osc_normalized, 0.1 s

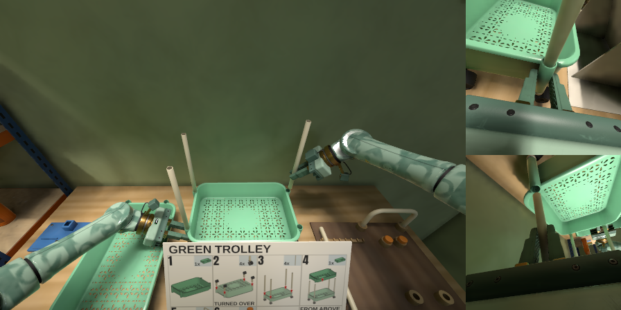R 592 -221 1010, 18 64 -75, -97 26 -1, 14. L 438 156 884, 0 -90 -44, -100 -1 0, 21. Base. Head 0 38. Camera 130 0 1458, 79 0 -61, 0 -100 0

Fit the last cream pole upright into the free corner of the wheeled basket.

[0.007, 0.013, -0.033, 0.000, 0.000, 0.000, 1.00, 0.000, 0.000, 0.000, 0.000, 0.000, 0.000, 1.00, 0.000, 0.000, 0.000, 0.000, 0.000]
